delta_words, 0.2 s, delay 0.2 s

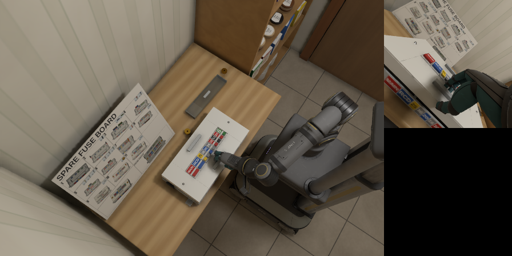R 142 1211 342, -17 97 18, -79 -25 57, 28, tips 13 18 104, 20 58 106, 5 59 105. Base. Camera 1290, 2 93 37, 100 -3 0

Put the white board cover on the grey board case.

R down 4 tipaway 0 close 15t502524493i498486496m500489496
